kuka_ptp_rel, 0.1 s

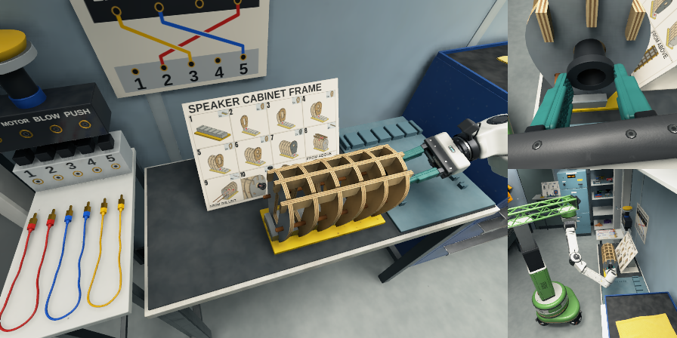R joints 116 66 -108 58 -42 93 -135, 523 -396 148, 51 75 -42, 86 -47 21, 49. Torso joints 444. Base. Head -44 50. Camera 497 141 624, 46 -45 -77, -69 -72 0

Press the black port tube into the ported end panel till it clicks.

GRIP(38.8)
